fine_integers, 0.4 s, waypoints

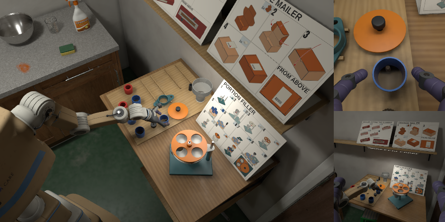R 284 -24 603, 18 98 -7, 98 -18 1, 126, tips 0 -74 146, 0 74 147. L 310 702 51, 32 56 -77, 87 -50 0, 65, tips 0 41 146, 0 -41 147. Base. Camera 704 -8 1289, -27 51 -82, 89 46 0
28371,-2426,60337,-13918,-11776,-13076,12610,0,-7438,14612,0,7363,14674,31019,70187,5078,-23125,-13325,-8384,6549,0,4139,14601,0,-4070,14682,0,0,0

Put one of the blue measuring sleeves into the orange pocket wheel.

28366,-2450,60339,-13906,-11776,-13089,12610,0,-7436,14613,0,7360,14675,31018,70131,5022,-23130,-13322,-8387,5664,0,3639,14601,0,-3570,14682,-2,2,0
